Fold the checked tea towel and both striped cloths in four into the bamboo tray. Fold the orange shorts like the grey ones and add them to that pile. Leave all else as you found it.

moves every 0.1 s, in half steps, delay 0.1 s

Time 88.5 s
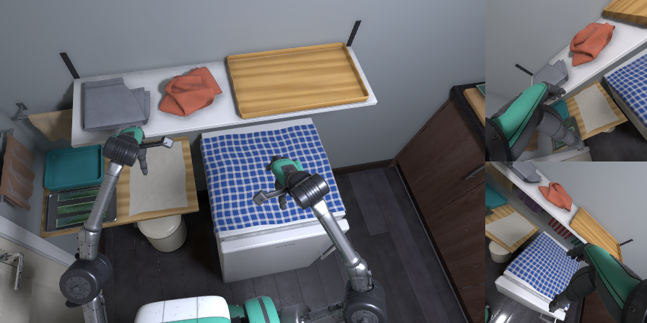C562 R531708343500600499477501597096t515488623i521606624m504606625r487607622l472604602e580712269 L435713369500600500524500403096t515512623i521394624m504394625r487393622l472396602e413716284

hold
B500498500
B500493500
B500486499
B500478498
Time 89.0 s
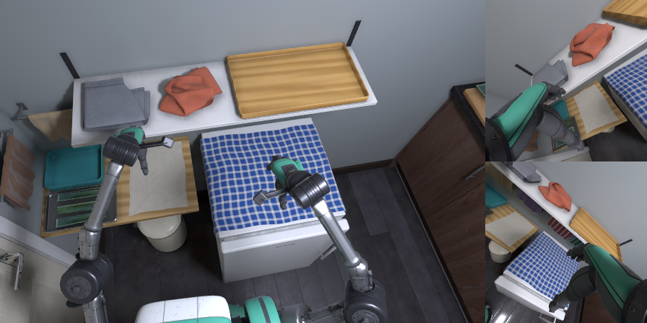C562 R532707343500600499477501597096t515488623i521606624m504606625r487607622l472604602e581712269 L436713369500600500524500403096t515512623i521394624m504394625r487393622l472396602e414716284

R510502502 B500471498
B500465498
B499460498
L502498499 B499455497
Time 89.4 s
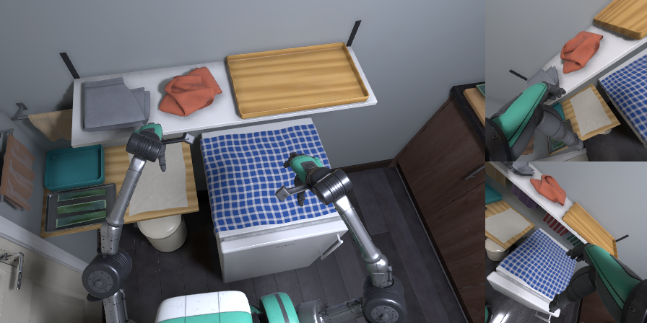C562 R546708346500600499477501597096t515488623i521606624m504606625r487607622l472604602e593712271 L450713373500600500524500403096t515512623i521394624m504394625r487393622l472396602e426716287

B499450497
B500447497
B500444497
B499442496
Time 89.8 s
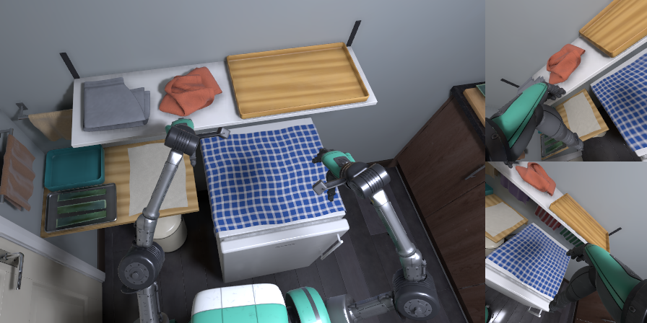C562 R568707350500600499478501598096t515488623i521606624m504606625r487607622l472604602e613712275 L472713378500600500523500403096t515512623i521394624m504394625r487393622l472396602e446716292

B499441496
B499441496
B500442496
B499444496
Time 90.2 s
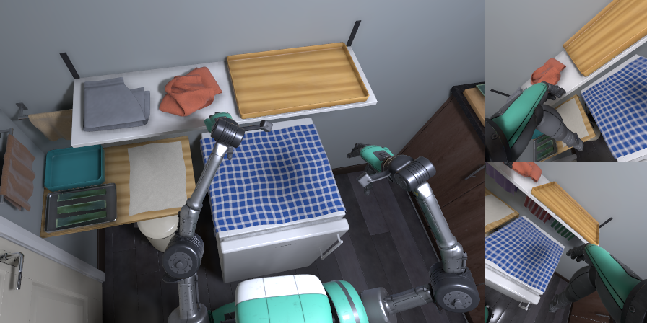C562 R594708355500600499479501598096t515488623i521606624m504606625r487607622l472604602e637712279 L498713383500600500522500402096t515512623i521394624m504394625r487393622l472396602e471716298

B499447497
B499450497
B500455497
B500460497
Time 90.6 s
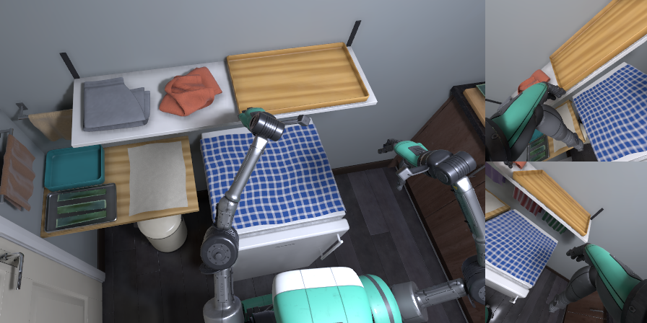C562 R617708359499600499480501598096t515488623i521606624m504606625r487607622l472604602e660712283 L521713388500600500521500402096t515512623i521394624m504394625r487393622l472396602e494716303

B500466498
B500471499
B500478499
B500486499
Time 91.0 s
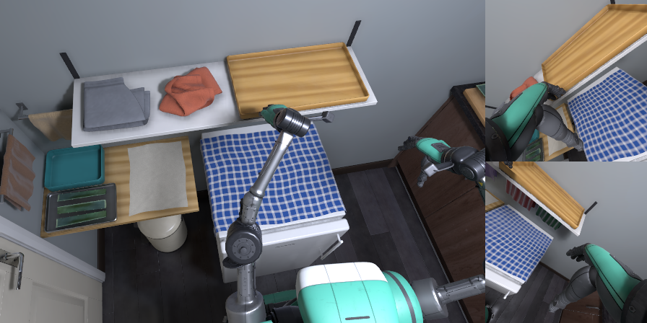C562 R631708361499600499481501598096t515488623i521606624m504606625r487607622l472604602e675712285 L536713391500600500520500402096t515512623i521394624m504394625r487393622l472396602e509716307

B500493499
hold
hold
hold
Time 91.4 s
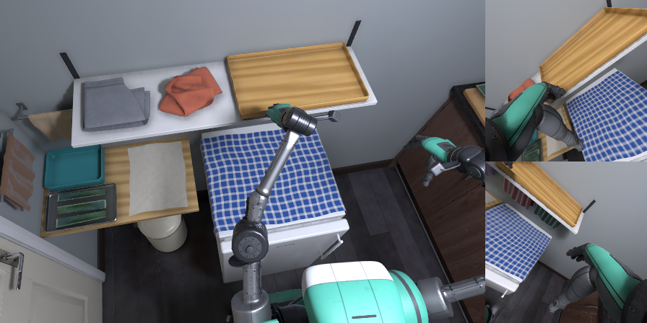C562 R633708361499600499481501598096t515488623i521606624m504606625r487607622l472604602e679712286 L538713392500600500520500402096t515512623i521394624m504394625r487393622l472396602e513716308

hold
hold
R499508503t500504501i500497501m500496500r500496500l500497502 L496506497t500497501i500503501m500504500r500504500l500503502
R493518508t500509501i500491501m500491500r500491500l500493504 L487516491t500491501i500509501m500509500r500510500l500507504
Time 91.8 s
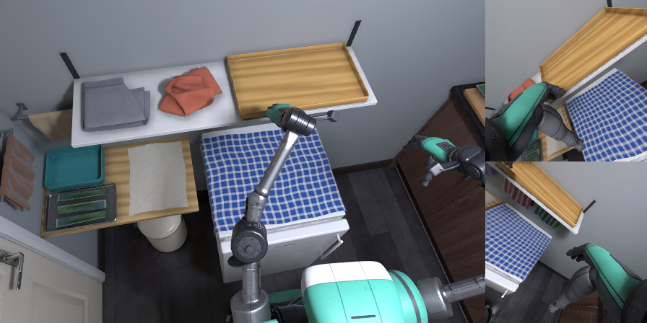C562 R633708361499600499481501598096t515488623i521606624m504606625r487607622l472604602e679712286 L538713392500600500520500402096t515512623i521394624m504394625r487393622l472396602e513716308

R488530512t500511501i500489501m500488500r500488500l500491504 L478526486t500488501i500511501m500512500r500512500l500509504
R485540519t500513500i500488500m500488500r500488500l501491504 L473534482t500488500i500512500m500512500r500512500l501509504
R484552523t500508500m500494500r500494500l501495502 L470546479t500492500m500506500r500505500l501505502
R484562526t500512501i500495501m500497500r500495500l500496502 L466554476t500489501i500506501m500504500r500506500l500505502
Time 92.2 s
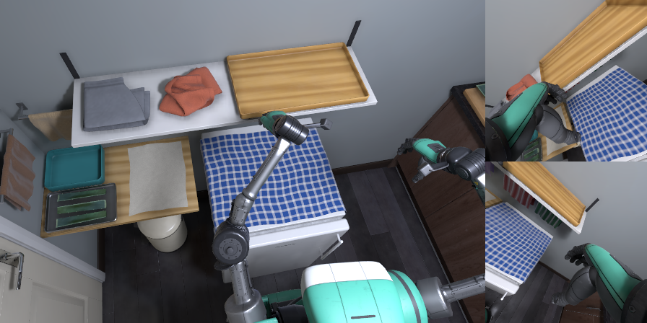C562 R631715365500600499481501598075t515502624i521592625m504593625r488593622l472594607e680713287 L534719389500600500520500402075t515498624i521408625m504408625r488407622l472406607e501719307

R482566527t500503500i500499500m500498500r500498500l500496502 L463558478t500497500i500501500r500502500
R483566528t500506500i500498500r500496500 L463556478t500494500i500502500r500504500l500503501
R483564528t501518498i500491500m500495500 L464558480t501482499i500509500m500505500
R483564528t500498500i500498500m500497500 L464558482500502500500t500501500i500502500m500503500
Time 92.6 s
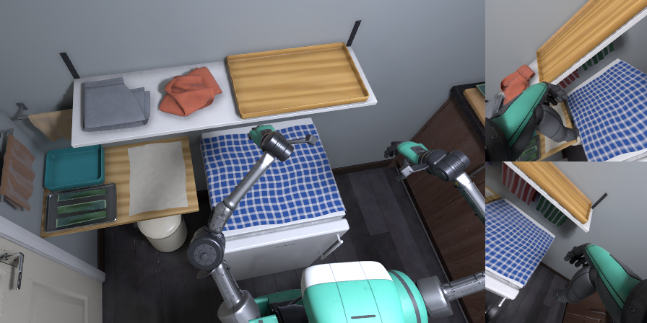C562 R627730371500600499481501598060t515513625i521587626m504589625r488588622l472590609e683717290 L525733384500600500520500402060t515488625i521414626m504411625r488412622l472410609e482727304

R483566528 L465558483
R484566528 L465560483
R484566528 L466562485
R484566528 L468560489
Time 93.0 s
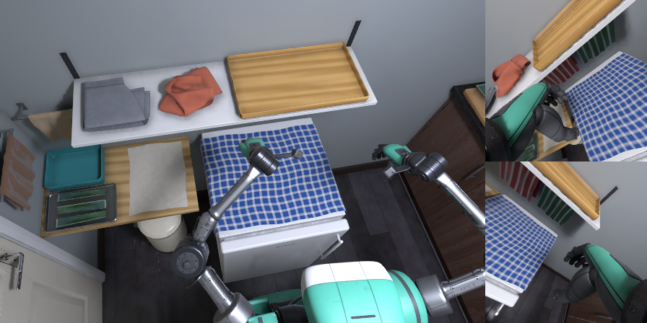C562 R624743377500600499481501598065t515507625i521586626m504587625r488588622l472589609e683719292 L519744381500600501519501402064t515492625i521414626m504413625r488412622l472410609e473733300

R485566529502500499500 L469560491
R487564528 L467562492
R487566528 L468564493
R487566528 L466564494
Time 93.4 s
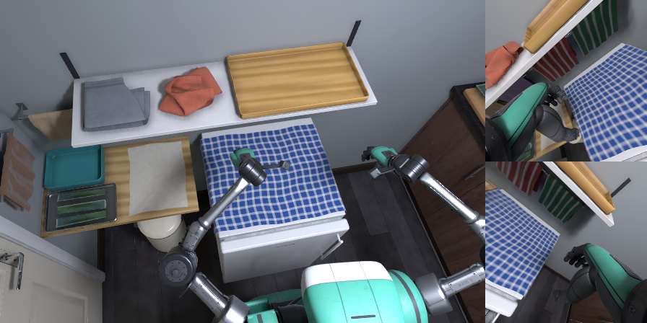C562 R621757383500600500481500598065t515507625i521587626m504587625r488588622l472589609e683720296 L512758379500600500519500402065t515493625i521414626m504413625r488412622l472410609e465740296

R489568528 L467566496
R491568527 L467566496
R490568525 L468568498
R489568528501500502500 L467568500
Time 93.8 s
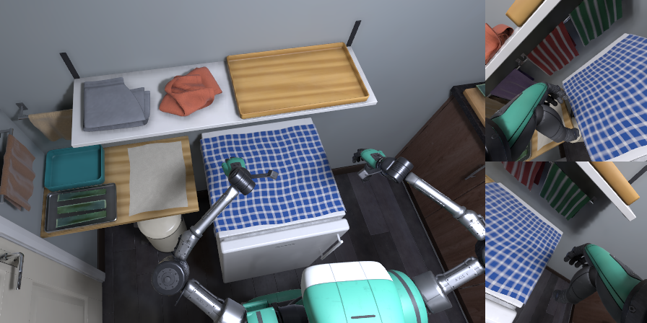C562 R618771389500600500481500598065t515507625i521587626m504587625r488588622l472589609e681721301 L505772378500600500519500402065t515493625i521414626m504413625r488412622l472410609e459747291

R489566528 L470568501
R490566529 L472566502
R490566529 L476564505
R489564532 L477564507e491514486
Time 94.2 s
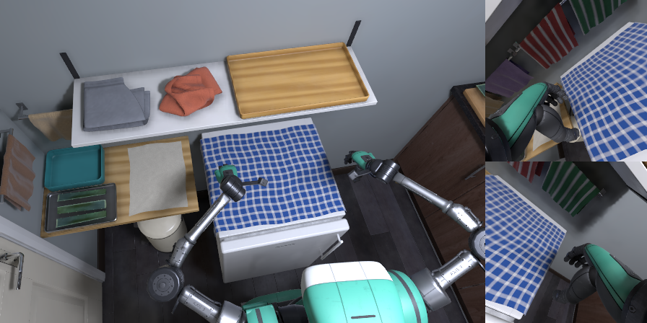C562 R616787396500600500481500598065t515507625i521587626m504587625r488588622l472589609e677722309 L498788379500600500519500402065t515493625i521414626m504413625r488412622l472410609e455755285

R489562532e479512539 L480562510e493514490
R488560535 L481558511
R487560537 L485560516
R486556540 L484556523
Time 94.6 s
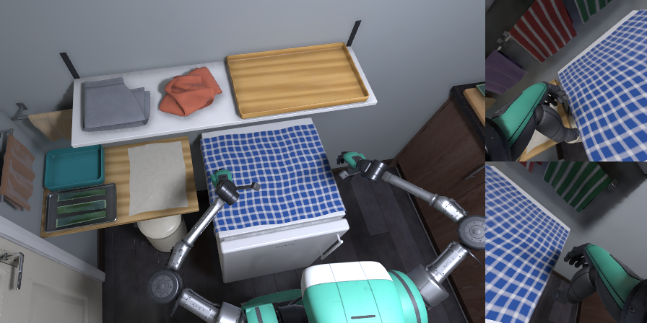C562 R613799402500600500481500598065t515507625i521587626m504587625r488588622l472589609e673723316 L495799380500600500519500402065t515493625i521414626m504413625r488412622l472411609e454757284

R485556543e477530544 L483556528
R486554545e481542547 L482556536
R487556546e483548544 L482554542
R485552547e474544543 L483552548
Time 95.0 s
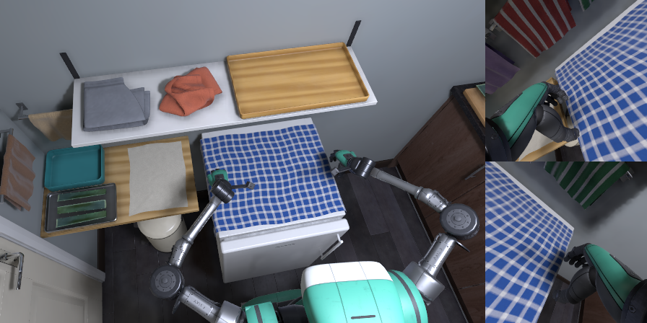C562 R610811411500600500481500598065t515507625i521587626m504587625r488588622l472589609e667729326 L491811387500600500519500402065t515493625i521414626m504413625r488412622l472411609e455761287

R484554550e465538542 L481552552
R482548551e461536539 L481548553
R484544545e460530533 L484544550
R488534539e465528528 L488534544
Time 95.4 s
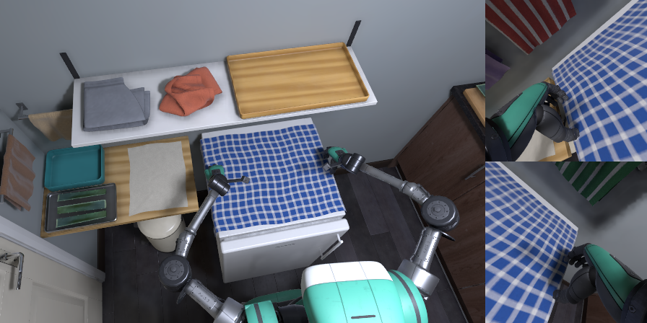C562 R607822421500600500481500598065t515507625i521587626m504587625r488588622l472589609e660738335 L487822398500600500519500402065t515493625i521414626m504413625r488412622l472411609e459765294

R492524530 L492524533
R494516520 L495514522
R498510510 L498508510
hold
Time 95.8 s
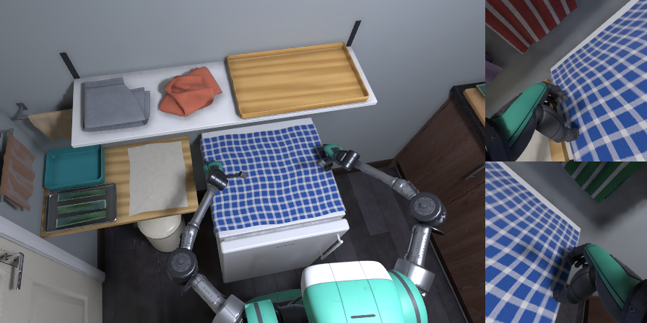C562 R605827427500600500481500598065t515507625i521587626m504587625r488588622l472589609e654743339 L486827404500600500519500402065t515493625i521414626m504413625r488412622l472411609e464768300

hold
L500498500
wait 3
L500498500
hold
hold
R500504500 L500506500
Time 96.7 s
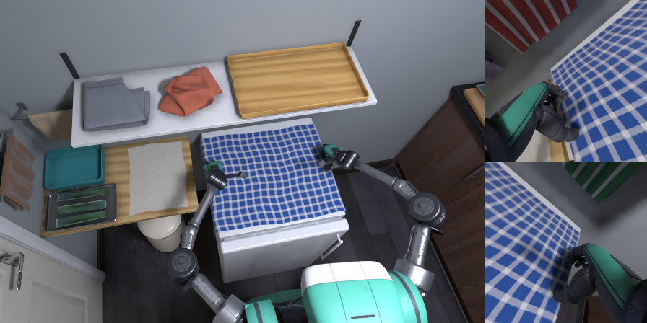C562 R605827427500600500481500598065t515507625i521587626m504587625r488588622l472589609e654743339 L485827405500600500519500402065t515493625i521414626m504413625r488412622l472411609e464768300

R500512500 L501512502
R498516501 L499518503
R498516501 L499518503
R499516498 L498518501
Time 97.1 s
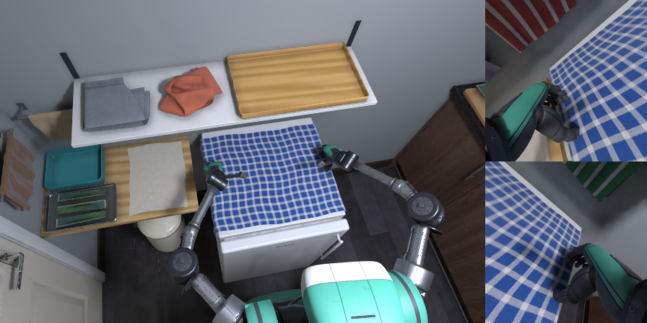C562 R605830428500600500481500598065t515507625i521587626m504587625r488588622l472589609e653744340 L485830405500600500519500402065t515493625i521414626m504413625r488412622l472411609e465769301

R499516498498500501500 L498516501
R500510500
hold
hold
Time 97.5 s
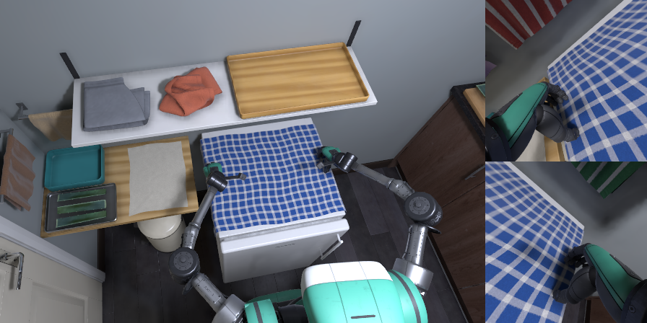C562 R605832427500600499481501598065t515507625i521587626m504587625r488588622l472589609e652745341 L485832405500600500519500402065t515493625i521414626m504413625r488412622l472411609e465770301

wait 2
L500500500
R500502500 L500502500
R500504500 L500506500
R499506498 L500506500
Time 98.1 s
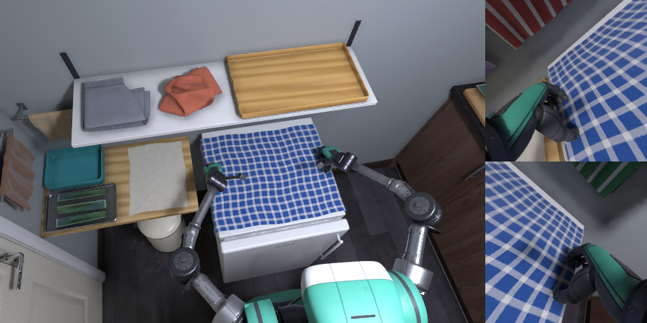C562 R605833428500600499481500598065t515507625i521587626m504587625r488588622l472589609e652746341 L485833406500600500519500402065t515493625i521414626m504413625r488412622l472411609e465770301

R499506498 L500506500
R499506498 L500506500
R502506499 L499506498
R502506499 L499506498
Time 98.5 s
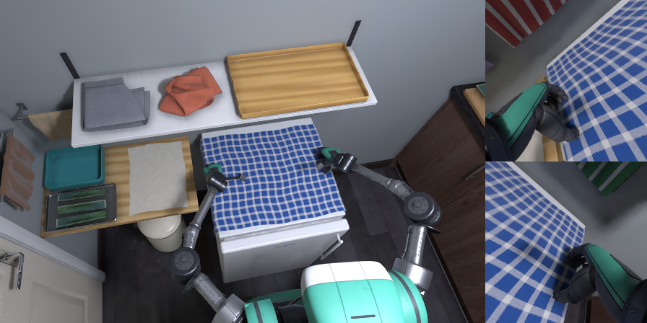C562 R605834427500600500481500598065t515507625i521587626m504587625r488588622l472589609e652746341 L485834406500600500519500402065t515493625i521414626m504413625r488412622l472411609e465771301

R500506500 L501508497
R500508500r500498500l500498500 L500508500t500498500i500501500m500501500r500505500l500505500
Rt500505500i500498500m500498500r500495500l500495500 L500508500t500493500i500503500m500503500r500506500
Rt500510500i500495500m500497500 Lt500491500i500504500l500504500
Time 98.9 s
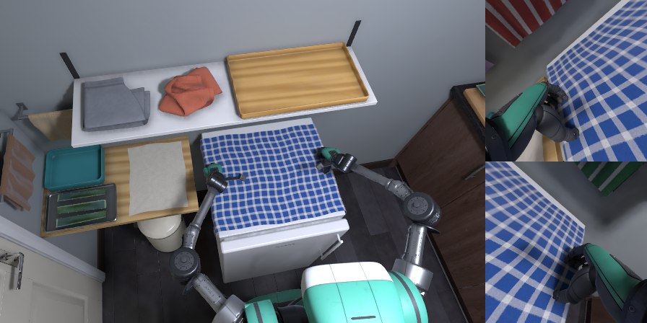C562 R605834427500600500481500598065t515507625i521587626m504587625r488586622l473588609e652746341 L485834405500600500519500402064t515492625i521414626m504413625r488415622l473414609e465771301

Rt501512500i500494500m500496500r500496500l500497500 Lt500492500m500503500l500502500
Rt501509500m500496500r500497500l500498500 Lt501495500i500503500m500503500r500503500l500503500
Rm500496500r500495500l500496500 Li500503500m500503500r500504500l500504500
Rt500506499i500496499m500495500r500495500l500495500 Lt501496500i500504500m500503500
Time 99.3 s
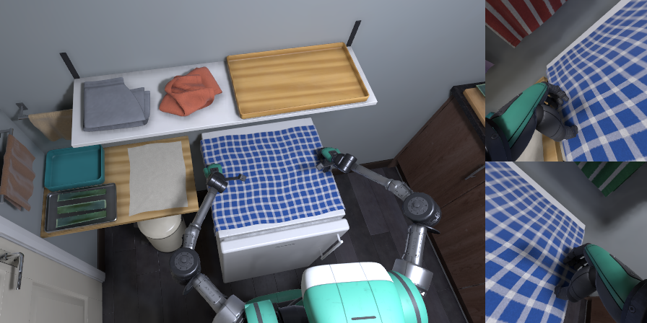C562 R605834427500600500481500598053t515514625i521582626m504583625r488581622l473583609e652746341 L485834405500600500519500402056t515487625i521417626m504416625r488419622l472418609e465771301

Rt501519496i500488498m500492499r500495500l500495500 Lt501482497i500511499m500507499r500503500l500502500
Rt503534490i499480496m500488498r500496500l500496500 Lt503466492i500519497m500511498l500502500
Rt504539485i499477495m500486497r500495500l500495500 Lt504458485i499524494m500515497r500504500l500504500
Rt503529488i500480495m500486498r500492500l500493500 Lt504468486i499522494m500515497r500508500l500508500
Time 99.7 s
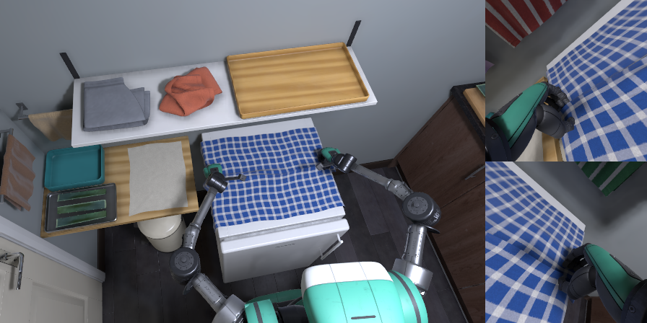C562 R605835428500600500481500598016t517539619i520567623m504572623r488575622l473577609e652747341 L485835406500600501519501402021t516464620i521431624m504425624r488423622l472421609e465771301

R499504498t501515494i500486497m500489499r500491500l500491500 Lt502482492i499516496m500513498r500511500l500511500
R501504497t501509497i500487497m500490499r500491500l500491500 Li500514497m500509500r500510500l500510500
Rt501511495i499485495m500492499r500492500l500492500 L500506500t501487495i500516496m500507500r500508500l500508500
R500506500t501513493i499484494m500493499r500493500l500493500 Lt502485492i500518494m500507499r500506500l500506500
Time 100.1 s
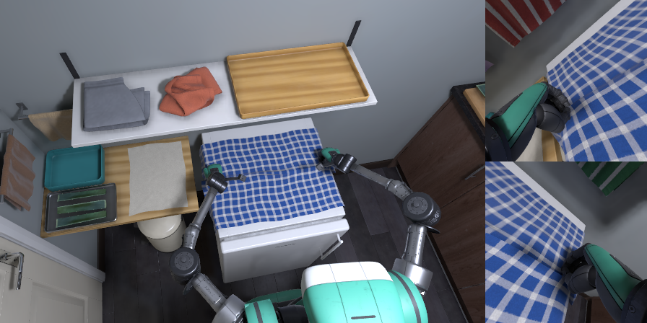C562 R605835427500600500481500598000t518552615i521559623m504558621r488565622l472567609e651747341 L485835405500600501519501402000t518450616i520439623m504440622r488435622l472433609e465771301

R499500503500500500500t497483509i500503502m500504504r500497500l500497500 L500500500t502483491i499519493m500507498r500506500l500506500
R501500502t498485509m500502504r500494500l500495500 L500502500t502482490i499520493m500507498r500505500l500505500
Ri501501502m500501503r500495500l500495500 Li499521492r500504500
Rt499498502i500500501m500497501r500494500l500494500 Lt502481489m501506498r500503500l501503500
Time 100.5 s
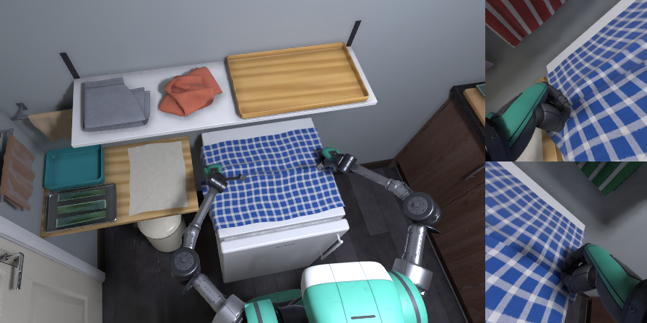C562 R605835428499600500481500598003t515541623i521559624m504557624r488558622l472560609e652746341 L485834405500600501519501402000t517450617i520439624m504445622r488442622l472440609e465771301

R500504500t500502501i500498501m500496501r500494500l500494500 Lt503480488i500522491m501506498r500503500l501503500
Ri500497501m500496501r500494500l500494500 Lt503479488i501523491
Rt500503500i500496500m500496500r500494500l501494500 Lm501507498
Rt500504500i500495500m500495500l501495500 Lr500501500l500501500
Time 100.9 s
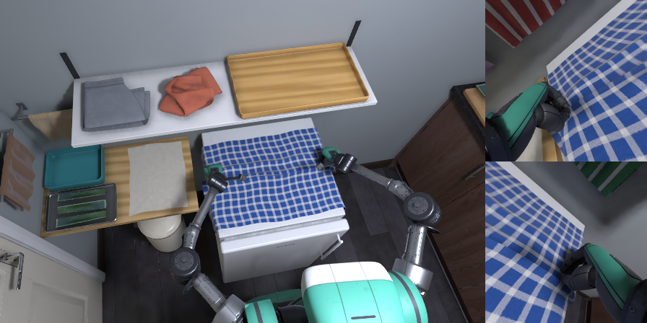C562 R605834428499600500481499598000t515542624i521556626m504552625r488550622l472552610e652746341 L485834405500600501519501402000t516450618i517440625m504445623r488445622l473443609e465771301

Rt500504500i500494500m500495500r500497499 Lt504478486i503524490m501507497r500502500l500502500
Rm500495500 Lt504477486m500508497
Rt500505499i500493498
Rt501513495i499491497m500496498
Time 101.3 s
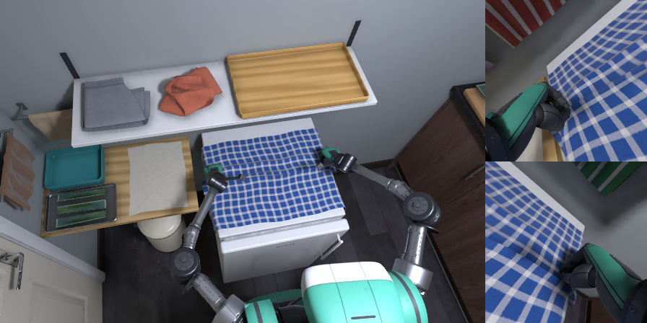C562 R605834428499600500481499598000t515542625i521553626m504549626r488547621l473549610e652746341 L485834405500600501519501402000t516450618i517440625m504446623r488447622l473445609e465771301

Rt503530486i498483492m501492495 Li502525490r500501500l500501500
Rt506542475i498476488m501488493 Lt504476486
Rt506541475m501488493 Lm501508496
Li498526489r500501500l500501500
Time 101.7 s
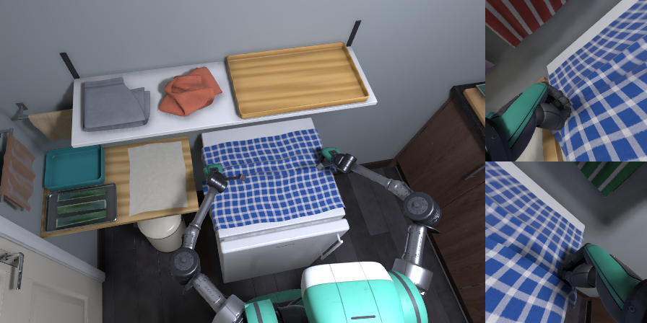C562 R605834428499600500481500598000t514550623i522550625m504548625r488547621l473549609e651746341 L485834406500600501519501402000t519449619i523440626m504448623r488448622l473446609e465771301

Ri496478488 Lt502476485m501507497
Lr500501500l500501500
Lt503475484i499527488r500501500l500501500
Lr500501500l500501500
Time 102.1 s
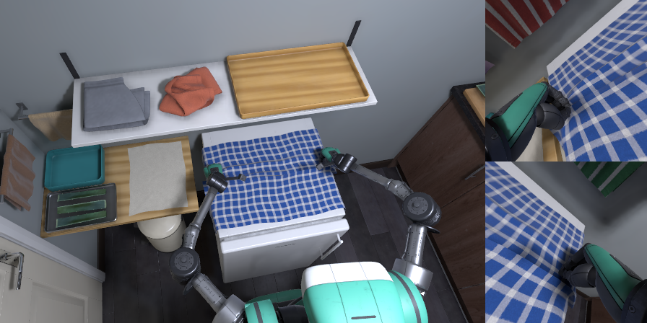C562 R605834428499600500481500598000t513550622i522549625m503548625r488547621l473549609e652746341 L486834406500600501519501402000t517449619i520440626m504449623r488449622l473447609e465771301

Lm501507497r500501500
hold
hold
Ll500501500
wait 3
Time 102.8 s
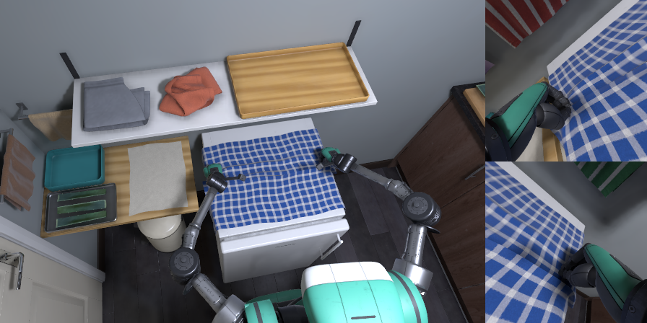C562 R605834428499600500481500598000t513551622i522549625m503548625r488547621l473549609e651746341 L485834406500600501519501402000t518449619i521440626m504450623r488450622l472449609e465771301

hold
hold
hold
L500506500
hold
hold
R500506500
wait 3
R502500499 L500500500
R501496497 L501496497
R503486496 L500486496
R502476495 L502478495
R503468492 L501468493r500501500
